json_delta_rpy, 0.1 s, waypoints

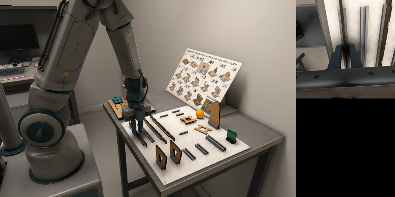R 369 88 892, 0 0 -100, 100 3 0, 17. Base. Camera 123 -554 1370, 38 82 -43, 90 -43 -1

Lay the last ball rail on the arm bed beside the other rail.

{"arm": {"position": {"x": -0.3, "y": 0.4, "z": -2.7}, "rotation": {"roll": 0.0, "pitch": -0.1, "yaw": 0.0}}, "base": {"forward": -0.1, "left": 0.0, "turn_left": 0.0}}
